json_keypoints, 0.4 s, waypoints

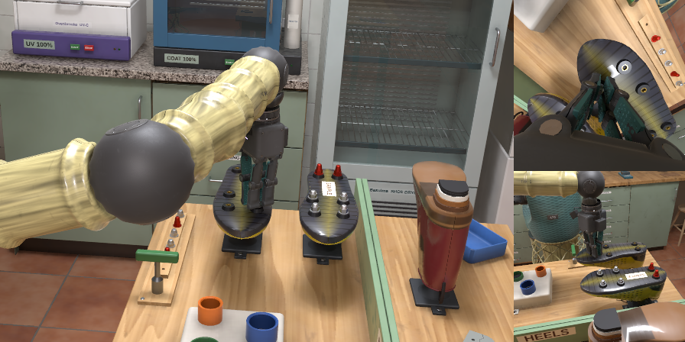R 675 153 179, 1 1 -100, -52 85 0, 9. Camera 686 -1071 763, -1 92 -40, 100 3 5
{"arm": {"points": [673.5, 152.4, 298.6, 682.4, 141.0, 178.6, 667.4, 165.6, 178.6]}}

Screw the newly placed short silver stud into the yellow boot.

{"arm": {"points": [674.3, 152.3, 297.4, 677.0, 140.3, 177.3, 673.3, 165.9, 177.5]}}
